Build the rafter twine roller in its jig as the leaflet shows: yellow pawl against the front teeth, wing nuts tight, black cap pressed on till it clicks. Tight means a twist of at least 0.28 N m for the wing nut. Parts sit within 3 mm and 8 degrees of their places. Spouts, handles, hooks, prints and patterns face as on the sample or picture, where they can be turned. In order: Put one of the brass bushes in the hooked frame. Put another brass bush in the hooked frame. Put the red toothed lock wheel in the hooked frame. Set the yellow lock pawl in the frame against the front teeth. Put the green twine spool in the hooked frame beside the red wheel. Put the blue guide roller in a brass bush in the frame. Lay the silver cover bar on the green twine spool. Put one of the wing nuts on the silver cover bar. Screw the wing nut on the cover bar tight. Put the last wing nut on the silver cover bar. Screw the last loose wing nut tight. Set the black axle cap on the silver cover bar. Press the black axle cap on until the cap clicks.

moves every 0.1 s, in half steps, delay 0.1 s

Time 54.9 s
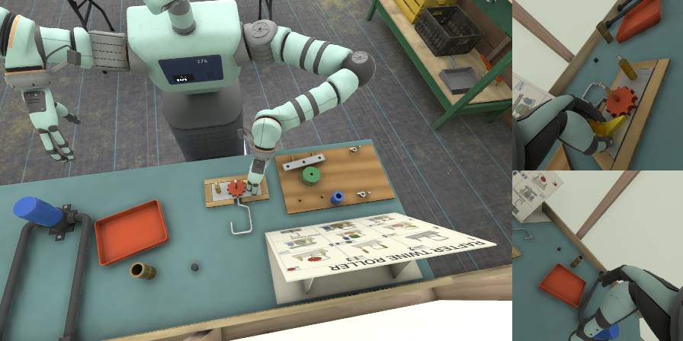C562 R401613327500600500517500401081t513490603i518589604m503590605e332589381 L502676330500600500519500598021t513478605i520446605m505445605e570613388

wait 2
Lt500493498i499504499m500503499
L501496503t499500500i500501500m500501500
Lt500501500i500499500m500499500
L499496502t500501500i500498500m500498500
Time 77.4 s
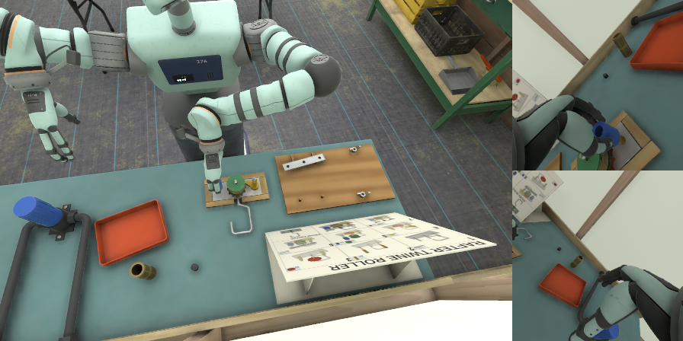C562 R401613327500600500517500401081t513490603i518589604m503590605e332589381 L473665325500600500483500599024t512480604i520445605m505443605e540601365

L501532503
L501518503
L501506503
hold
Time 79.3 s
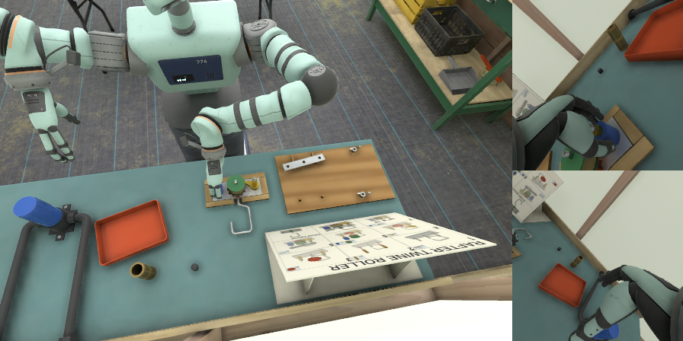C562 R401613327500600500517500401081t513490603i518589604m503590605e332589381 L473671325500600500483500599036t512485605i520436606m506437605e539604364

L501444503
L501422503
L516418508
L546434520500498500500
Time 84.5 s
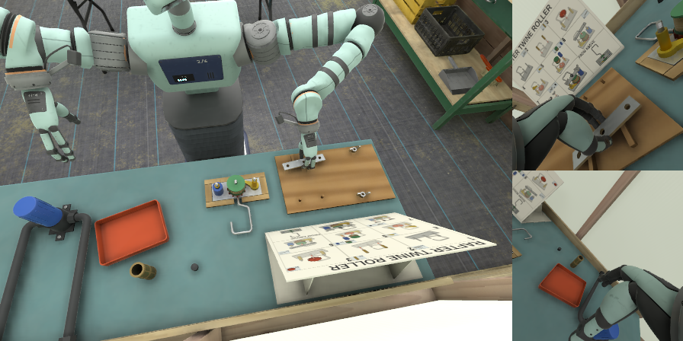C562 R401613327500600500517500401081t513490603i518589604m503590605e332589381 L542673351500600500469500595020t512477604i520445606m505445605e581604428

L477440493500502500500
L455432482500504500500
L428448469500506500500e489488425
L410468462500508500500e477486394
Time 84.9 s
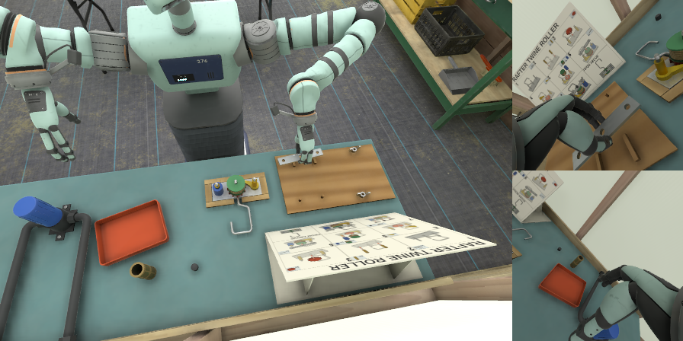C562 R401613328500600500517500401081t513490603i518589604m503590605e332589381 L533661347500600500472500596020t512477604i520445606m505445605e579602421

L400476460500508500500
L400476460500508500500
L401476461498508499500
L400476460497508501500
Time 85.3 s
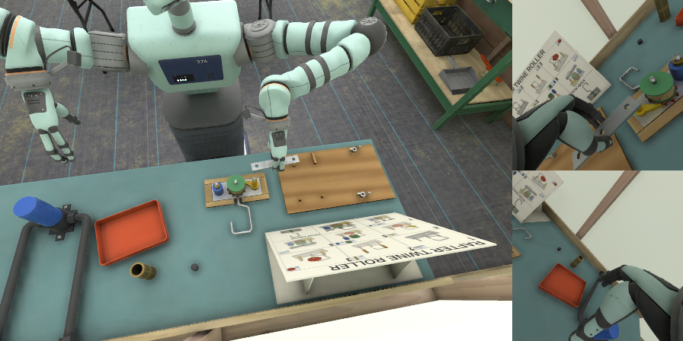C562 R401613327500600500517500401081t513490603i518589604m503590605e332589381 L514657339501600501477500597020t512477604i520445606m505445605e574599402

L400476460499508502500
L405480462500508500500
L421502471
L443524480499504502500
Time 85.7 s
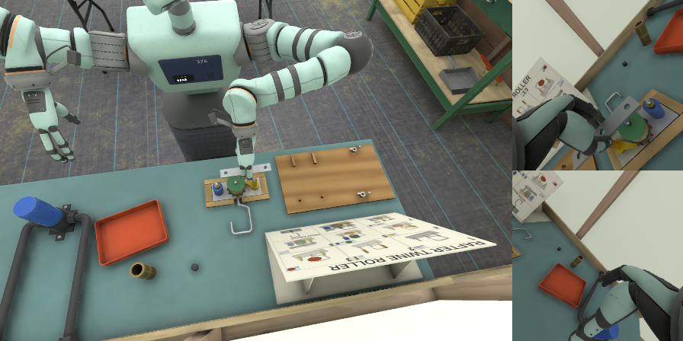C562 R401613327500600500517500401081t513490603i518589604m503590605e332589381 L493654330501600501482500598020t512477604i520445606m505445605e559596382

L474530490
L494524498
L503512503
hold
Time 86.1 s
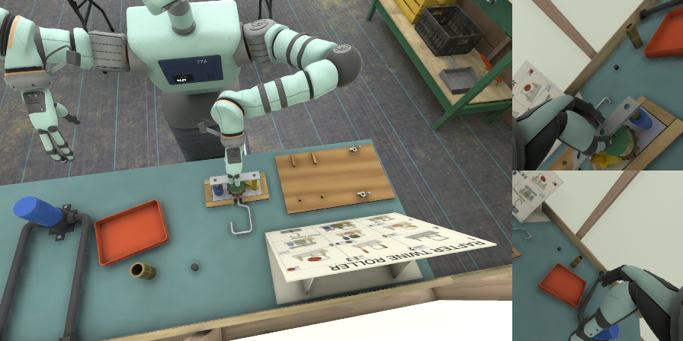C562 R401613327500600500517500401081t513490603i518589604m503590605e332589381 L487660328500600501483499599020t512477604i520445606m505445605e553599374

hold
hold
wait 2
L503498503
hold
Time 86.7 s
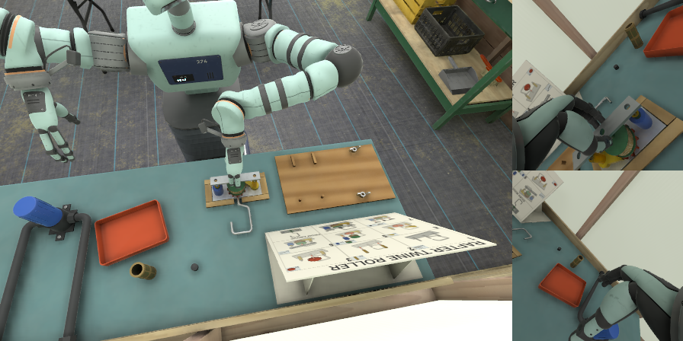C562 R401613327500600500517500401081t513490603i518589604m503590605e332589381 L487660328500600500483500599020t512477604i520445606m505445605e553599375

hold
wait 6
L500504500
L501510498498498499500
L500512500
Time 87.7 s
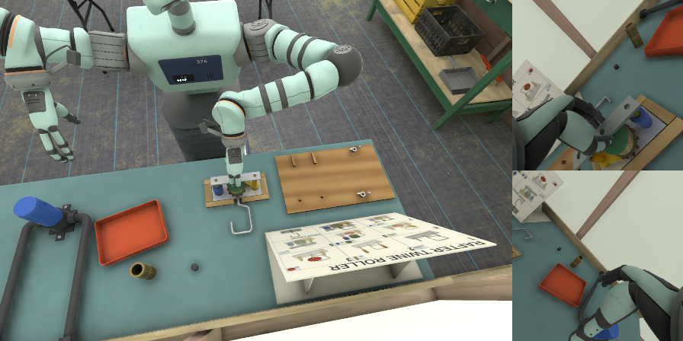C562 R401613327500600500517500401081t513490603i518589604m503590605e332589381 L488661328500600500483500599020t512477604i520445606m505445605e553600374

L499512502t501484495
L499514502
L501514503
L501508503
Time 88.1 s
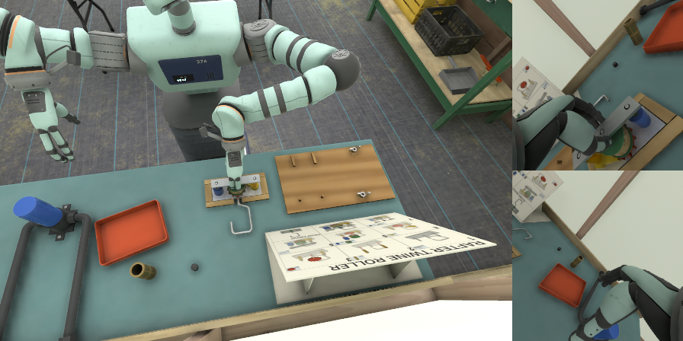C562 R401613327500600500517500401081t513490603i518589604m503590605e332589381 L487665327501600500483500598020t512477604i520445606m505445605e553602373

L501502503
hold
hold
Lt500492498i500505499m500504499
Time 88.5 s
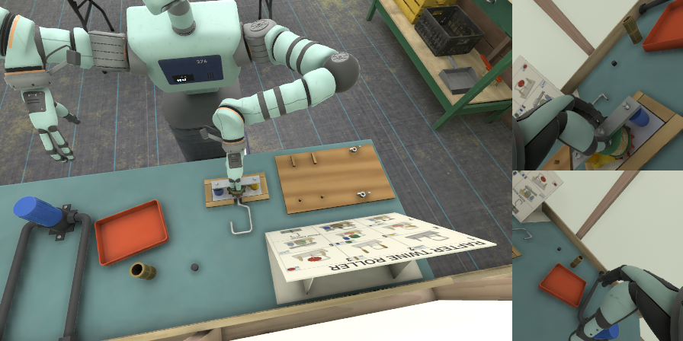C562 R401613327500600500517500401081t513490603i518589604m503590605e332589381 L487666327500600500483500598020t512477604i520445606m505445605e553603373

Lt500501500i500501500m500501500
L501496503i500499500m500499500
Lt500501500i500498500m500498500
Lt500501500i500497500m500497500
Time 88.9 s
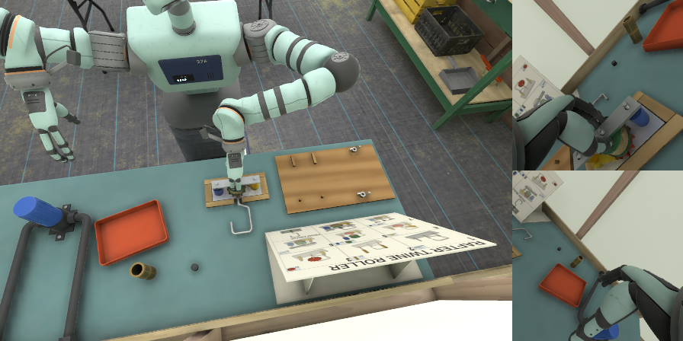C562 R401613327500600500517500401081t513490603i518589604m503590605e332589381 L487666327500600500482500598023t512480604i520444606m505444605e553603373

Lt500502500i500497500m500497500
Lt500503500i499496500m500497500
Lt500502500i500497500
Lt501501500
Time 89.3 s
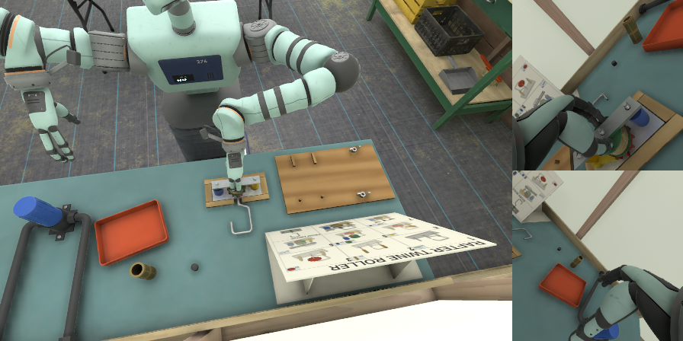C562 R401613327500600500517500401081t513490603i518589604m503590605e332589381 L487665327500600500483500598029t512482604i519440606m506440605e553603373

hold
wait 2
L499486502
L499470502
L510452502
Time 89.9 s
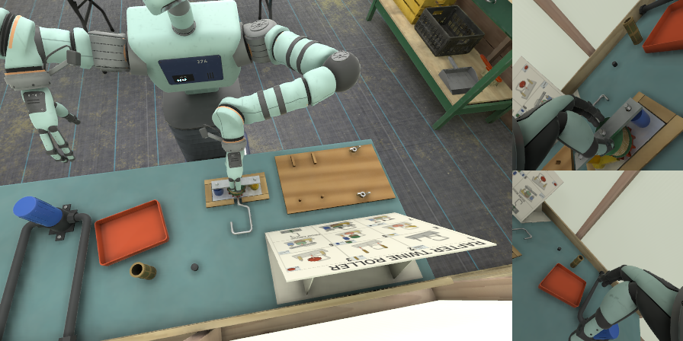C562 R401613327500600500517500401081t513490603i518589604m503590605e332589381 L487663327500600500483500598030t513482604i520439606m506440606e553601373

L523434501
L547444501
L577476500
L598500498500502500500
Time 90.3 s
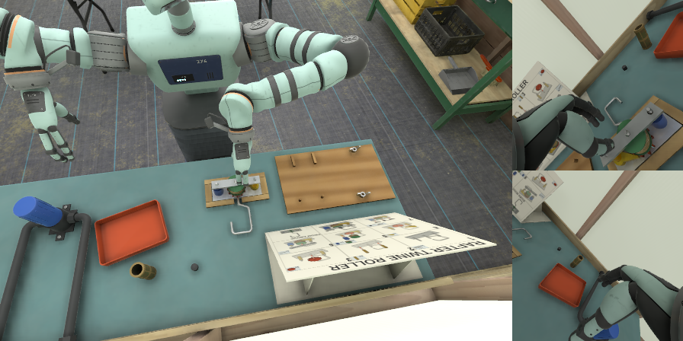C562 R401613327500600500517500401081t513490603i518589604m503590605e332589381 L497653327500600500483500598030t513482604i520439606m506440606e561598383

L605508496
L604510498500502500500
L601510499
L600508497500502500500e531508562
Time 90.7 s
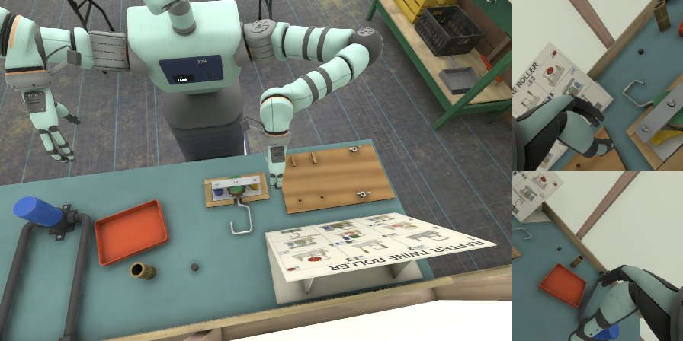C562 R401613327500600500517500401081t513490603i518589604m503590605e332589381 L520656326500600500484500599030t513482604i520439606m506440606e573602398

L600508497
L602508497
L602510497501502498500
L602508497
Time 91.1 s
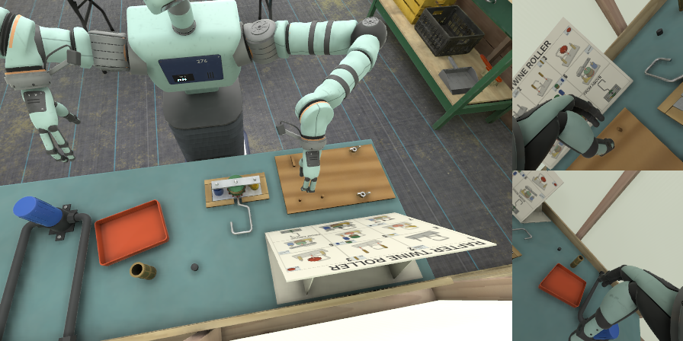C562 R401613327500600500517500401081t513490603i518589604m503590605e332589381 L540658325500600500485500599030t513482604i520439606m506440606e577603409

L600508497498502499500
L600508499498502499500
L601508499
L600508497501502498500
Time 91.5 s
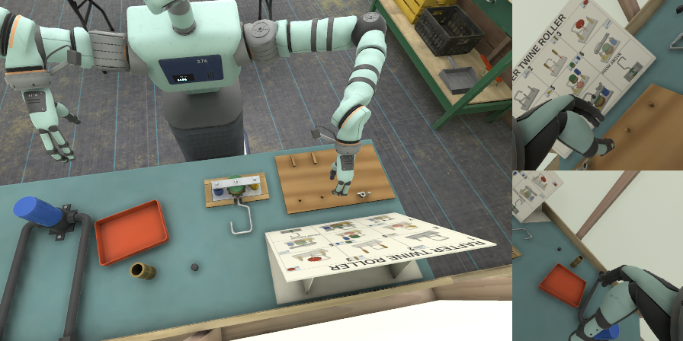C562 R401613327500600500517500401081t513490603i518589604m503590605e332589381 L562660324500600500487500599030t513482604i520439606m506440606e580605417

L600508497
L589514497498502499500
L574524499
L548528499
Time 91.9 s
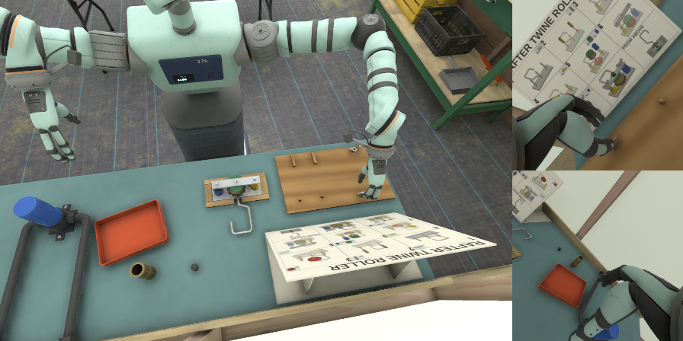C562 R401613327500600500517500401081t513490603i518589604m503590605e332589381 L585665323499600500488500599030t513482604i520439606m506440606e581607419

L519524501
L504514501
L497504501501500498500
hold
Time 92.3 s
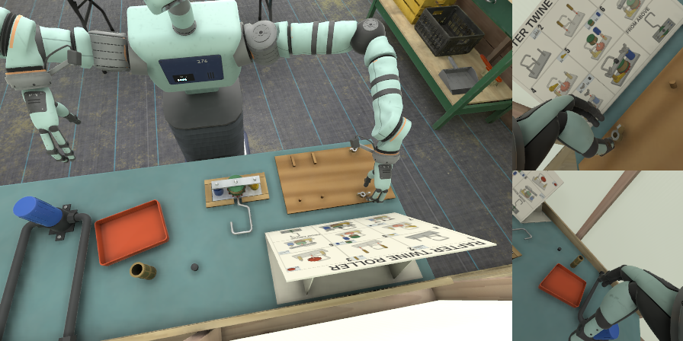C562 R401613327500600500517500401081t513490603i518589604m503590605e332589381 L588669323500600500488500599030t513482604i520439606m506440606e581609418

hold
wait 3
L497496503
L495496502
hold
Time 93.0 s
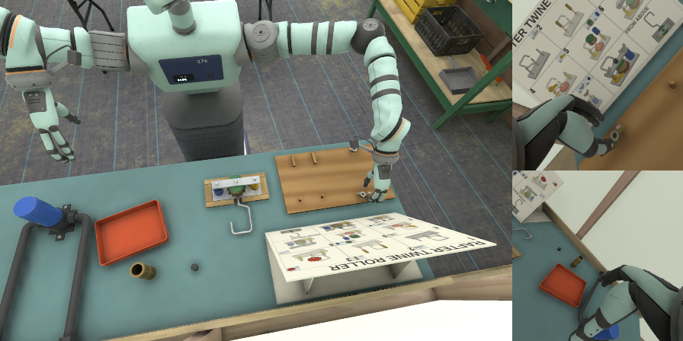C562 R401613327500600500517500401081t513490603i518589604m503590605e332589381 L588669323500600500488500599030t513482604i520439606m506440606e581609418

hold
L499496502
L499498504t500499500i500501500
L495508507
L493518508
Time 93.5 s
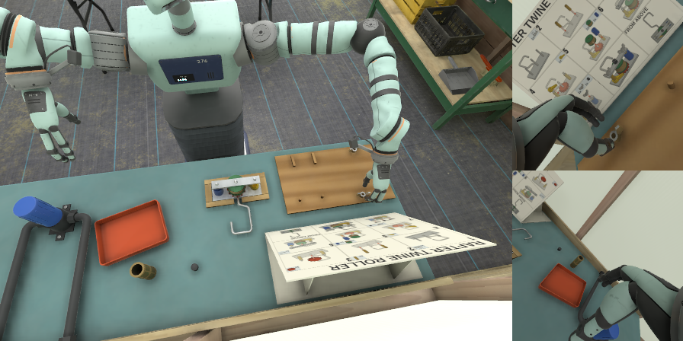C562 R401613327500600500517500401081t513490603i518589604m503590605e332589381 L587670323500600500488500599030t513482604i520440606m506440606e581609418

L493522506
L496522505e498502488
L499518504
L499508502
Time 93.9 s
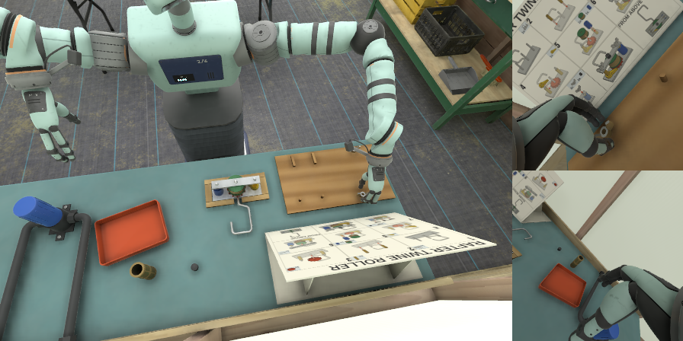C562 R401613327500600500517500401081t513490603i518589604m503590605e332589381 L586675324500600500488500599029t513481604i520440606m506440606e581609417

L499502502
hold
hold
Lt500497500i500504500m500503500
Lt500495500i500506500m500506500
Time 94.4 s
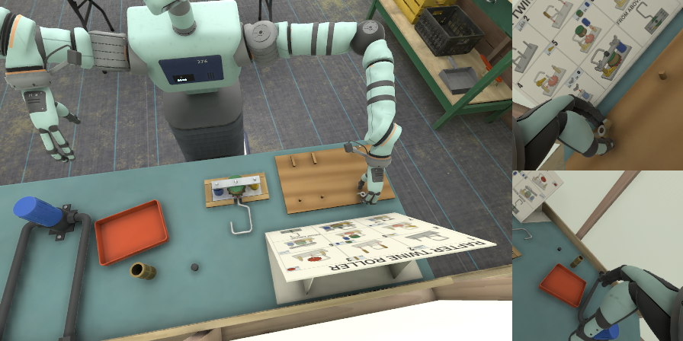C562 R401613327500600500517500401081t513490603i518589604m503590605e332589381 L587676324500600500488500599029t513481604i520440606m506440606e581609417

Li500507500
Lt500496500i500507500m500506500
Lt500496500i500507500m500506500
Lt500496500i500507499m500506499
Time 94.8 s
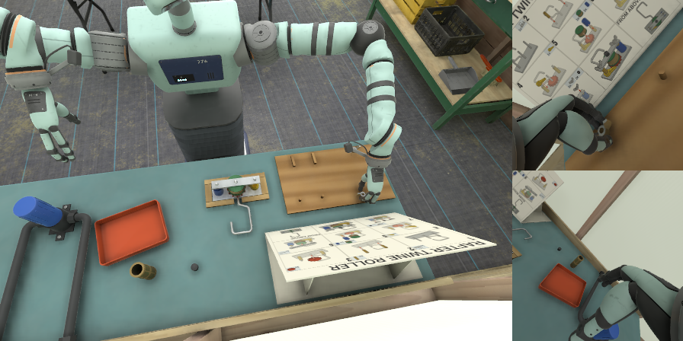C562 R401613327500600500517500401081t513490603i518589604m503590605e332589381 L587676324500600500488500599017t513476604i520448606m506446606e581609417

Lt500496500i500507499m500506499
Lt500501500i500507500m500501500
Lt500494498i499502499m500502499
Lt501487496i498504498m499505498
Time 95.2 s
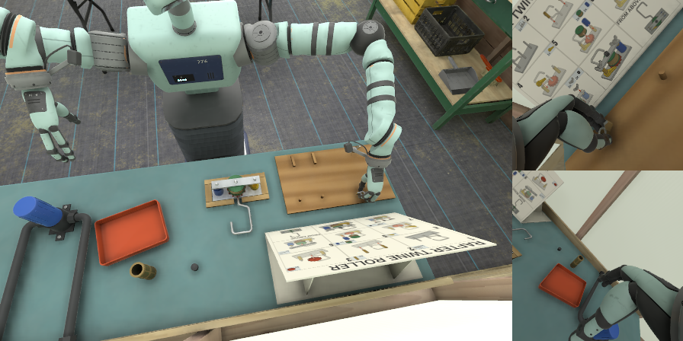C562 R401613327500600500517500401081t513490603i518589604m503590605e332589381 L587676324500600500488500599011t513476605i521454606m506450606e581609417

L497494501t502483495i498504497m499506497
L497480501t501488496i499504498
L490462503i499505498m500507497
L464450505t501489497i499506498
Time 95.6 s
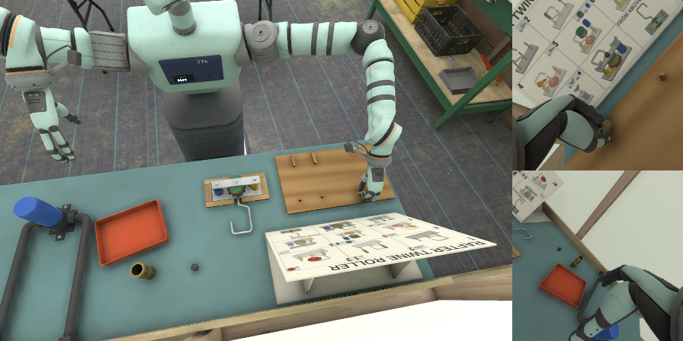C562 R401613327500600500517500401081t513490603i518589604m503590605e332589381 L586675324500600500488500599008t513473604i520454605m505450605e581609417

L435450507
L413460508500498500500t501487496m500508497
L402472509t501485495i499507497m499508496
L398480509t501484494m499509496
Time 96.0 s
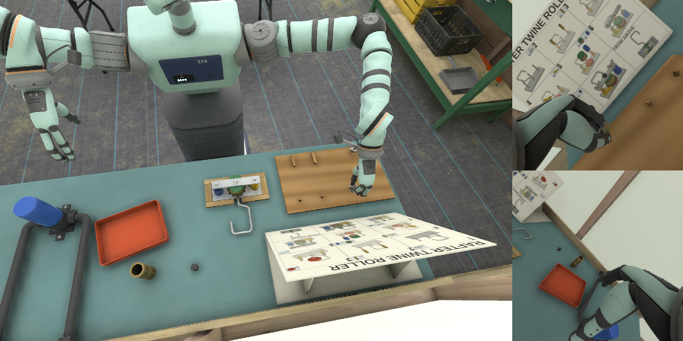C562 R401613328500600500517500401081t513490603i518589604m503590605e332589381 L574666325501600500488500599008t513473604i520454605m506450606e581606420

L398482509499498502500
L398480509i498506498
L398480509502498501500
L398480509502498501500e488490454
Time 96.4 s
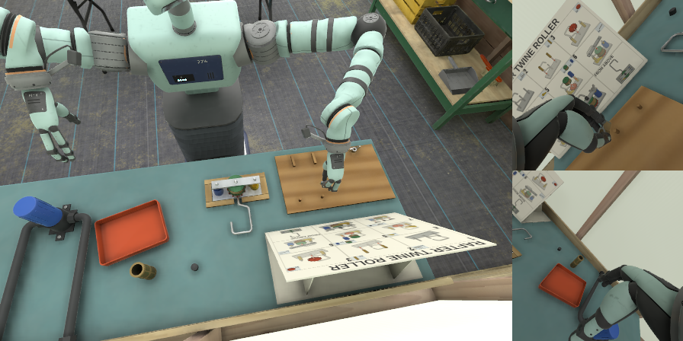C562 R401613327500600500517500401081t513490603i518589604m503590605e332589381 L552662326500600499486501599007t513472604i521455605m505450606e580605417

L398480509
L398480509
L398482509499498502500
L397482511
